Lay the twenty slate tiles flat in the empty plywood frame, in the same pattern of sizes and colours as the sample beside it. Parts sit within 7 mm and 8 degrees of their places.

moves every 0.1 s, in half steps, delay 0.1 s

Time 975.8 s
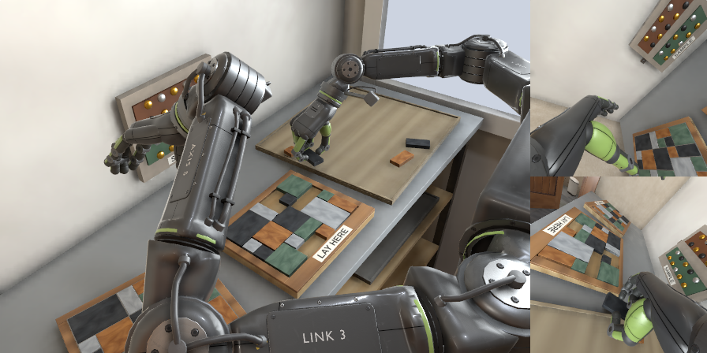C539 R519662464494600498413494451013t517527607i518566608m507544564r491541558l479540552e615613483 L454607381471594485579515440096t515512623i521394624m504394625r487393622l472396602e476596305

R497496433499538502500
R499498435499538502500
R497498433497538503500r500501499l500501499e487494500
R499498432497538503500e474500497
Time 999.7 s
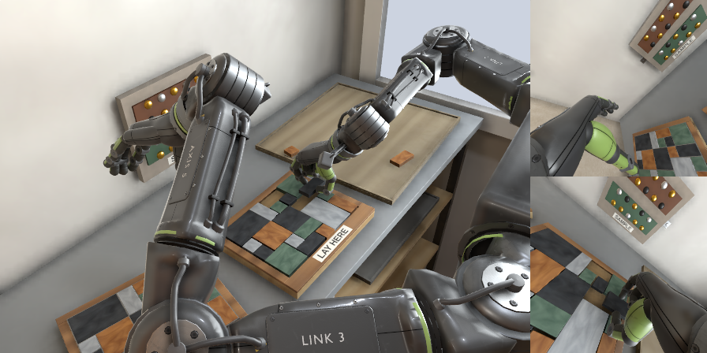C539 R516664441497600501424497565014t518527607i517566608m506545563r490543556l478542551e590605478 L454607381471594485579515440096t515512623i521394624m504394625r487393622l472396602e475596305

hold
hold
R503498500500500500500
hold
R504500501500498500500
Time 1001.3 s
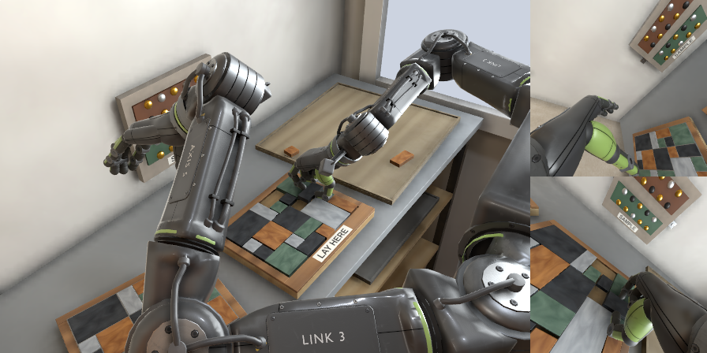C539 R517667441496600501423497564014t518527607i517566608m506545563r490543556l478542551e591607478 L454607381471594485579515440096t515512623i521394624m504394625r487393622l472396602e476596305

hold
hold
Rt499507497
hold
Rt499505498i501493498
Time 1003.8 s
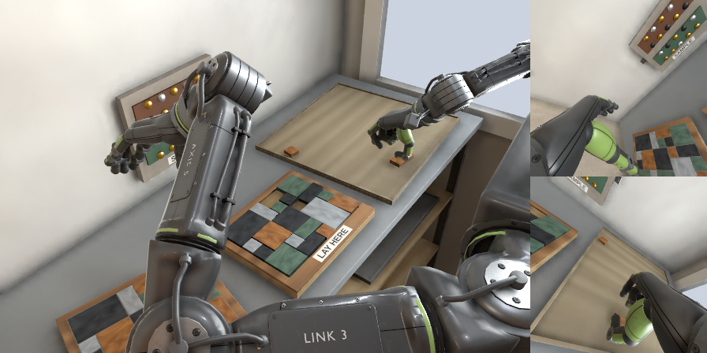C539 R569663471496600502434496575021t516522607i517572607m506544574r490540566l478539559e662604472 L454607381471594485579515440096t515512623i521394624m504394625r487393622l472396602e475596305

R536530519503504500500
R521534509501502498500
R509532502
R503524500
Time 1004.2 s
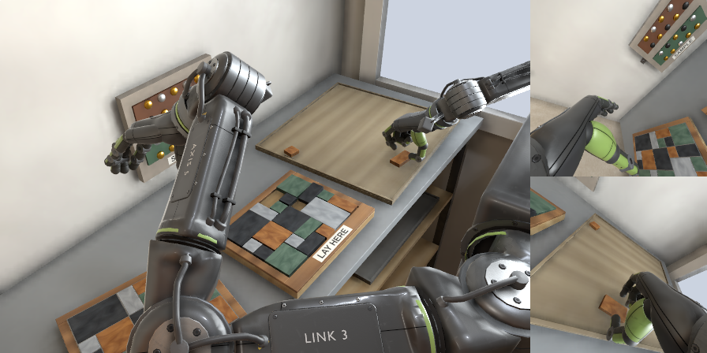C539 R576670474497600503436495576021t516522607i517572607m506544574r490540566l478539559e667605469 L454607381471594485579515440096t515512623i521394624m504394625r487393622l472396602e475596305

hold
hold
R501498498
hold
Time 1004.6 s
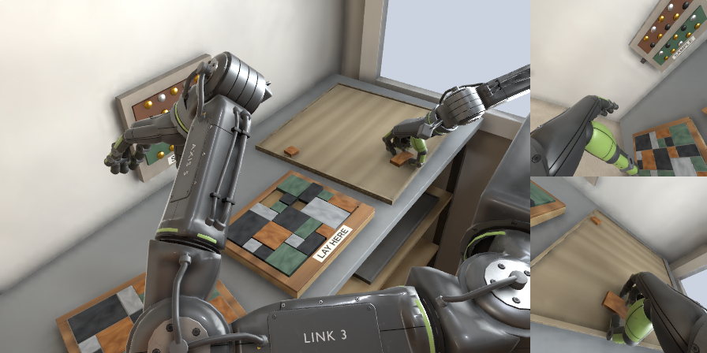C539 R576672474497600503436495576021t516522607i517572607m506544574r490540566l478539559e666605469 L454607381471594485579515440096t515512623i521394624m504394625r487393622l472396602e475596305

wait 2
R500498497
R497498497
hold
Rt501500499
hold
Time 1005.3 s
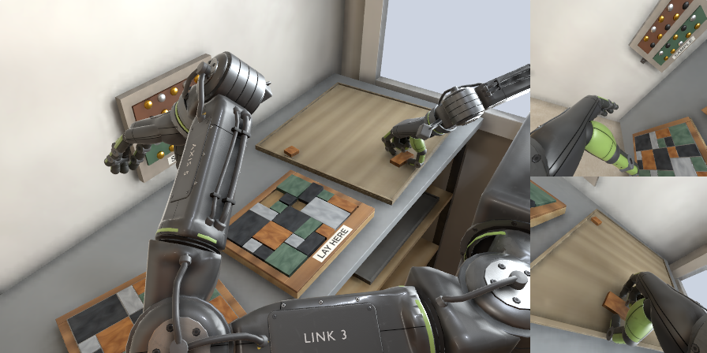C539 R576672474497600503436495576021t517522606i517572607m506544574r490540566l478539559e666605469 L454607381471594485579515440096t515512623i521394624m504394625r487393622l472396602e475596305

hold
R501498498502502501500t500505500i500495500
Rt500504501
hold
Rt500503500i500495500
hold
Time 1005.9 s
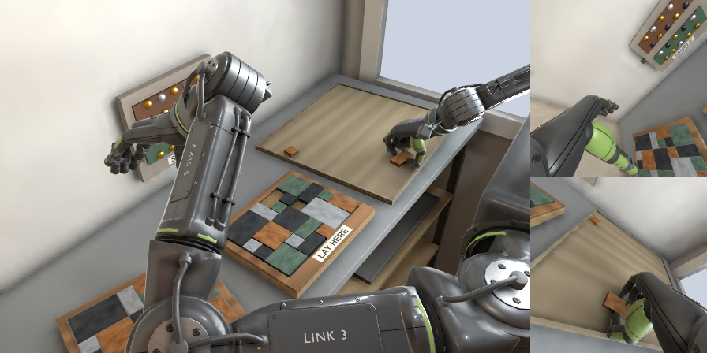C539 R576672474496600504436495577014t517526607i517566608m506544574r490540566l478539559e666605469 L454607381471594485579515440096t515512623i521394624m504394625r487393622l472396602e475596305

Rt500498500i500499500
Rt500501499i500498498m500500499
R501496498t500504498i501495497m500500497r500500497l501501498
R501486498t500507498i501493497
R500474497t501506498m500500497l501501497
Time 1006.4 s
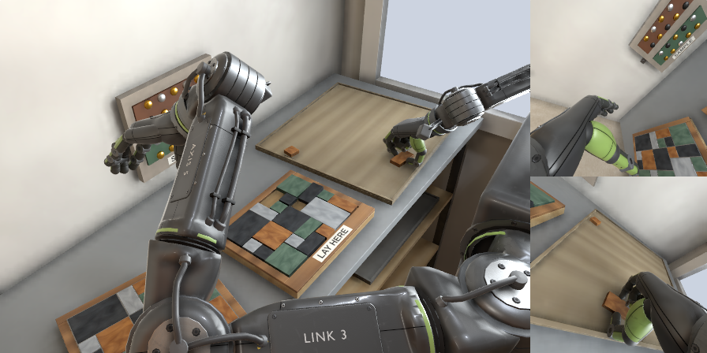C539 R576671474497600504436495577014t517526606i517566607m506544572r490540564l479540558e666605469 L454607381471594485579515440096t515512623i521394624m504394625r487393622l472396602e475596305

R486462491498498499500t501507498i501492498m500500497r500500497
R469454485t501508497i501492497m500500497l500500498
R442460473498496499500m500500497r500500497l500500498
R419472463497494497500m500500497r500500497l500500498
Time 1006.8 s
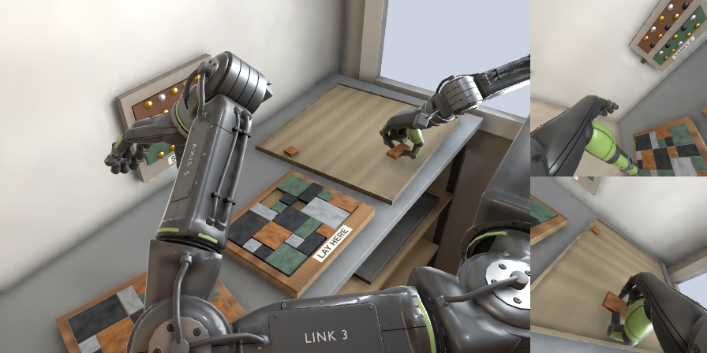C539 R569663471497600503435496576013t517526607i517566608m506544568r490540561l479540555e659605473 L454606381471594485579515440096t515512623i521394624m504394625r487393622l472396602e475596305

R406486454497494497500e372490553 Le500502500
R400494452497494497500m500500497r500501497l500501498e358484542
R398496451497494497500
R398496451497494497500
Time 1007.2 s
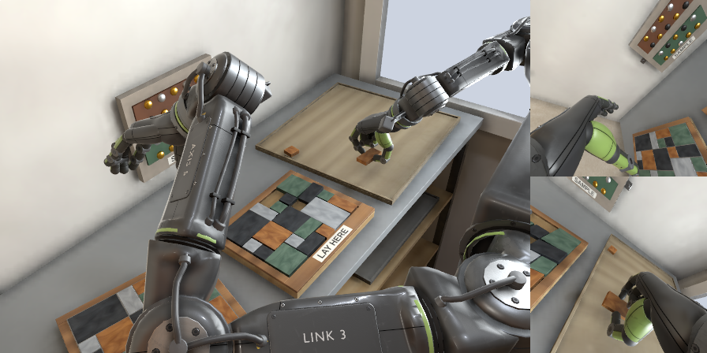C539 R547662462499600499432500573013t518526607i517566608m506544565r490541558l479541553e630602483 L454607381471594485579515440096t515512623i521394624m504394625r487393622l472396602e475596305

R398498451497494497500m500501498r499501499l500501498
R398496451497494497500
R400498452497492497500e386498482
R400498452496492499500r500501499e389494472
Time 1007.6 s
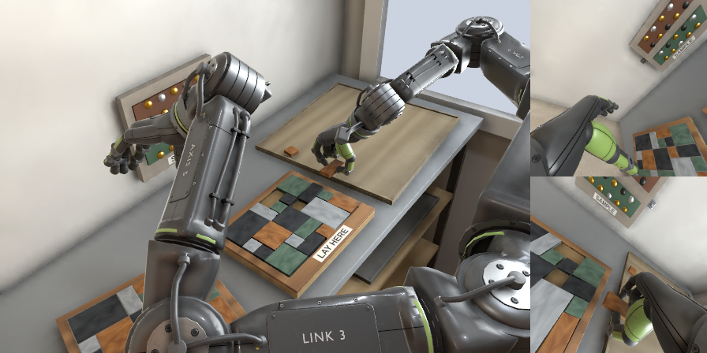C539 R525662452502600497428504569014t518526607i517566608m506545563r490542557l478542551e603602482 L454607381471594485579515440096t515512623i521394624m504394625r487393622l472396602e475596305

R400496452496494499500
R403496455497494500500
R415504459498494499500
R428504465498496499500
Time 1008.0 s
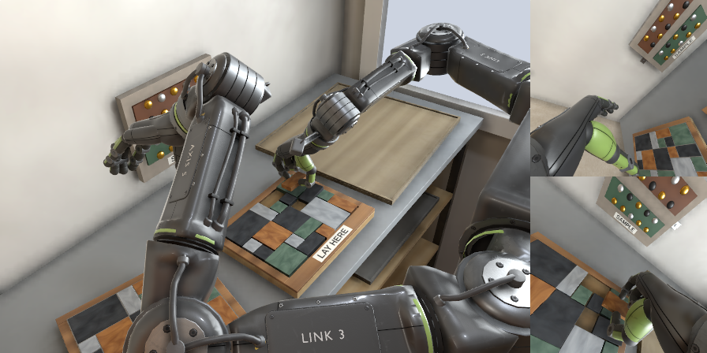C539 R504662443504600494425507566014t518526607i517566608m506545563r490543556l478542551e582603474 L454607381471594485579515440096t515512623i521394624m504394625r487393622l472396602e475596305

R451508475
R469512485499498502500e470504480
R485508493
hold
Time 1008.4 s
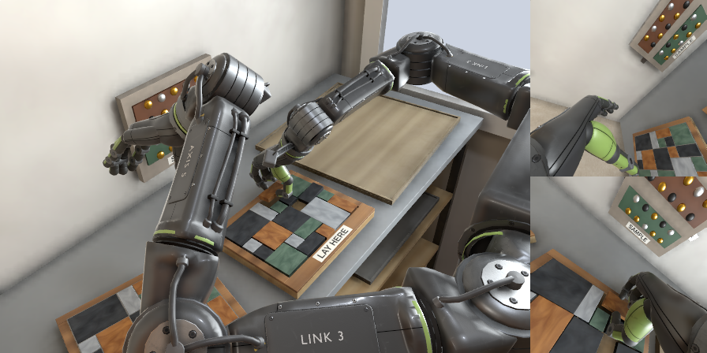C539 R495665439505600493424508565014t518526607i517566608m506545563r490543556l478542551e575604469 L454607381471594485579515440096t515512623i521394624m504394625r487393622l472396602e476596305

hold
hold
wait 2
R503498503
hold
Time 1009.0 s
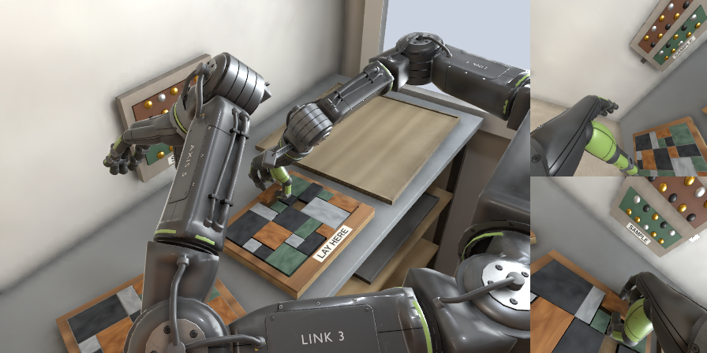C539 R495664439504600493424508565014t518526607i517566608m506545563r490543556l478542551e575604470 L454607381471594485579515440096t515512623i521394624m504394625r487393622l472396602e475596305

R504498501
hold
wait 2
R504502501500498500500
R504506501
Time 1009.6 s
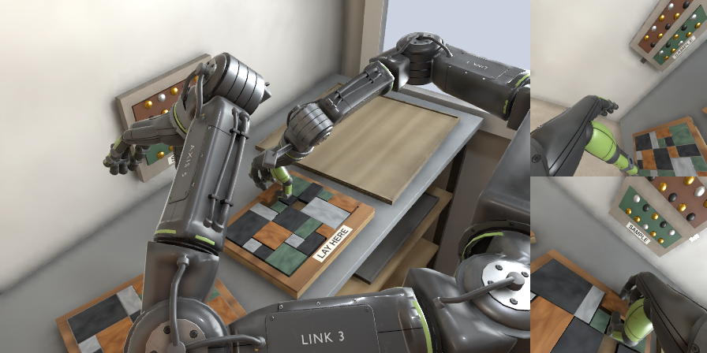C539 R496665439505600493424508564014t518526607i517566608m506545563r490543556l478542551e575604470 L454607381471594485579515440096t515512623i521394624m504394625r487393622l472396602e476596305

R504510501
R503508500
R503506500500500500500
R503504500
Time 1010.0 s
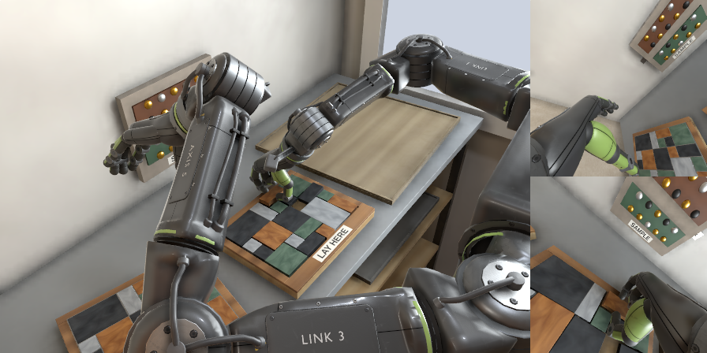C539 R496667439505600493424508564014t518526607i517566608m506545563r490543556l478542551e575605470 L454607381471594485579515440096t515512623i521394624m504394625r487393622l472396602e476596305

hold
R503498500
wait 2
R503496500t500504498i501495498
Rt501500500i500499500
Rt500498500i500502500
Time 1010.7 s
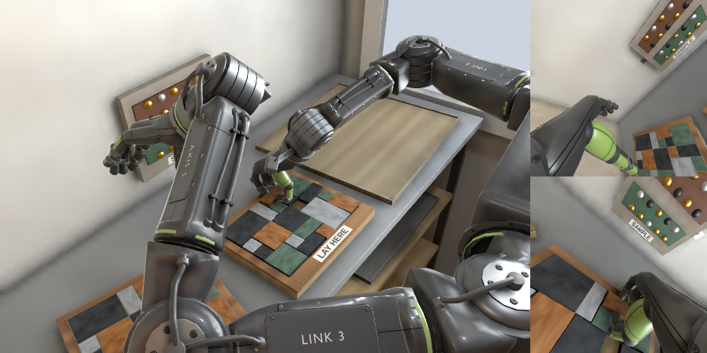C539 R496667439505600493424508564014t518526607i517566608m506545563r490543556l478542551e575605470 L454607381471594485579515440096t515512623i521394624m504394625r487393622l472396602e476596305

R503494500t499495500i499504500
R503484500t498494501i499506500m500499503r500499502l500499501
R503476505t499497500i499505500m500500506r500497503l501497503
R508474525502502501500m500500506r500498506l500499504
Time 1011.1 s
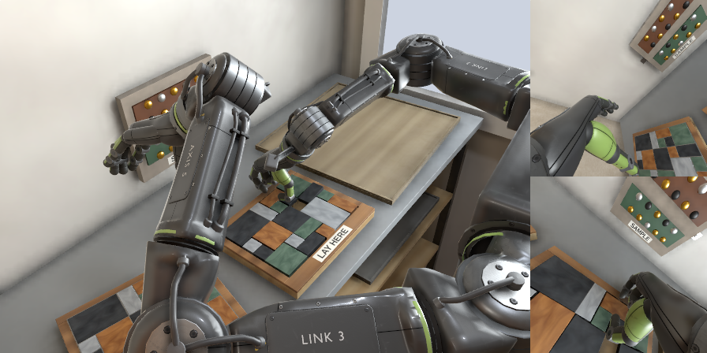C539 R496665439505600494424508564022t517521608i517572608m506544566r490541557l478541552e575604470 L454607381471594485579515440096t515512623i521394624m504394625r487393622l472396602e475596305

R515478548503506503500t500501499m500500506r500499504l500499503
R523484573503508503500m500500505r500500503l500501504
R527490591505510504500m500499505r500500502l501499505e553494530
R528496602506510505500r500500502e556496530
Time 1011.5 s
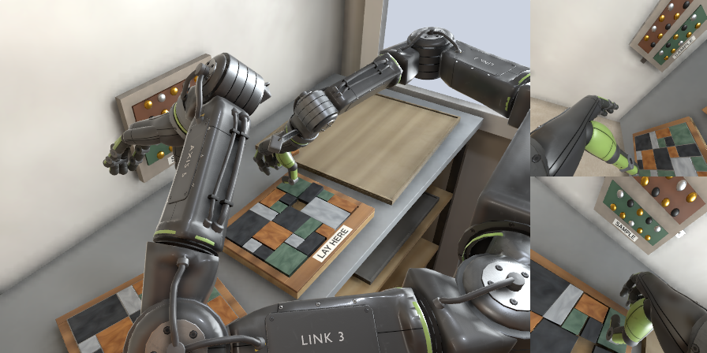C539 R500661454502600496427504568021t517522607i516572608m506544573r490540562l478540557e584602475 L454607381471594485579515440096t515512623i521394624m504394625r487393622l472396602e475596305

R528498605505510507500r500500502e557498525
R528500602505512507500r500500502e552502522
R527504594505510504500r500500502e547508518
R523510583505508504500r500500502e536508513
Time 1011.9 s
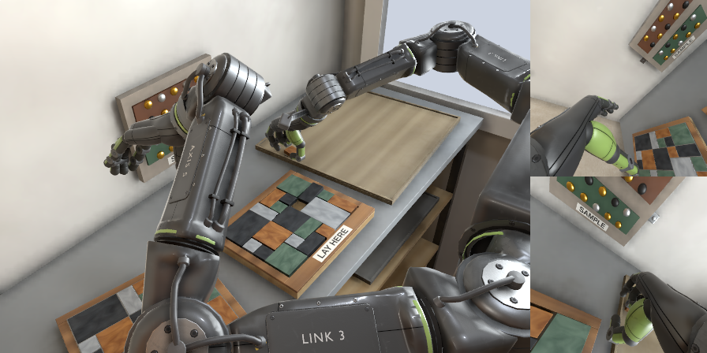C539 R506662476499600500433499574021t517522607i516572608m506543574r490540565l479539559e596603480 L454607381471594485579515440096t515512623i521394624m504394625r487393622l472396602e475596305

R520520568505508504500
R515530545505506504500
R508536525503504503500
R504532511
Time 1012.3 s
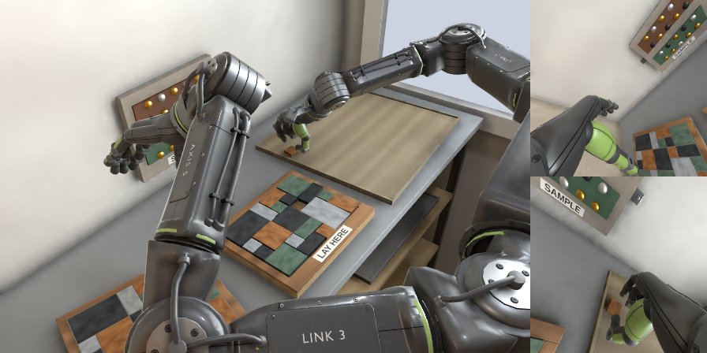C539 R509668487496600503436496577021t517522607i516572608m506543574r490540566l479539559e600606481 L454607381471594485579515440096t515512623i521394624m504394625r487393622l472396602e475596305

R502524501
R501512498
hold
hold
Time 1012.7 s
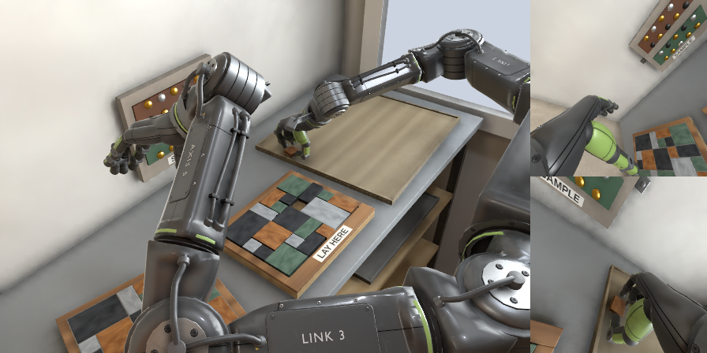C539 R509672487496600503436496577021t517522607i516572608m506543574r490540566l479539559e600608481 L454607381471594485579515440096t515512623i521394624m504394625r487393622l472396602e476596305

hold
hold
hold
R500498497
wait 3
R503498500500502500500t501505500i501495500
R502498501
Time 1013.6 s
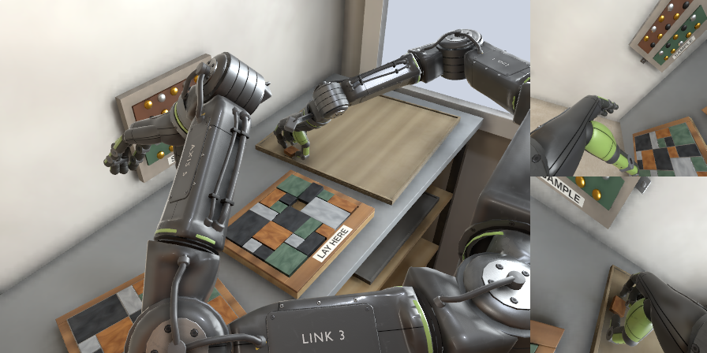C539 R509672487496600503436496577021t517522607i516572608m506543574r490540566l479539559e600608481 L454607381471594485579515440096t515512623i521394624m504394625r487393622l472396602e476596305

Ri501495500
Rt500502500i501495500
Rt499500500i500497500
Rt499499499i500497498m500500499
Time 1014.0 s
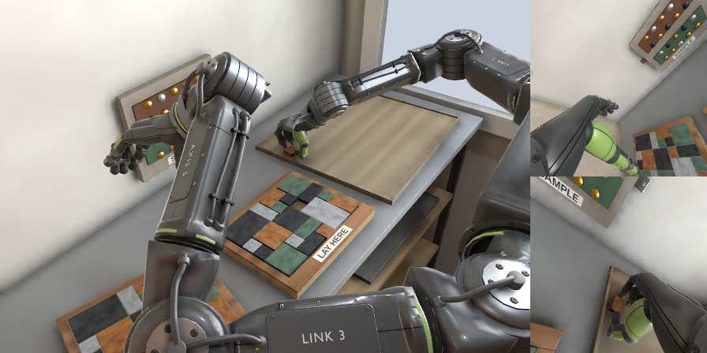C539 R509672488496600503437496578014t517526607i518567608m506543574r490540566l479539559e600608481 L454607381471594485579515440096t515512623i521394624m504394625r487393622l472396602e476596305

Rt500503498i500495497m500500497r500500497l500500498
Rt501506497i501493496l501500497
R501488498i501495498m500500497r500500497
R503476497t500508498i501492498m500500497r500500497l501501497
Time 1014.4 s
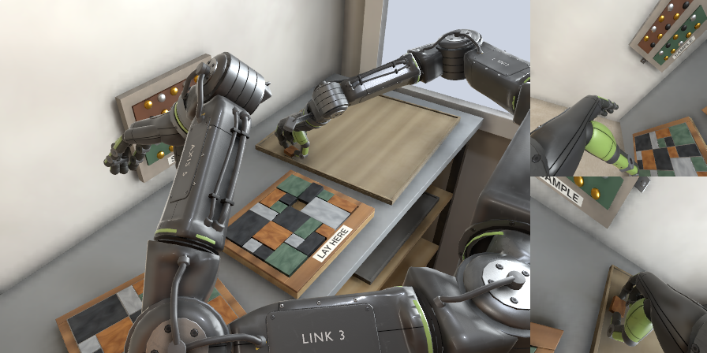C539 R509672488497600503437496578013t517526606i517566607m506543572r490540563l479539557e600608481 L454607381471594485579515440096t515512623i521394624m504394625r487393622l472396602e476596305

R503462490500498500500m500500497r500500497
R502456476500496500500m500500497l500500498e497476500
R503458451500494500500t501507497m500500497r500500497l500500498e493476499
R504470428500492500500e490484497
